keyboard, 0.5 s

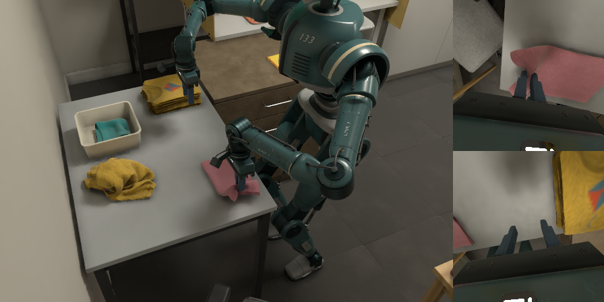R -141 868 1233, 0 100 1, -38 -1 92, 49. L 41 931 848, 4 100 -9, -38 10 92, 9. Base. Camera 988, 0 68 73, 100 0 0

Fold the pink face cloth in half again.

L> a14 r29 w34 k9 l4 x4
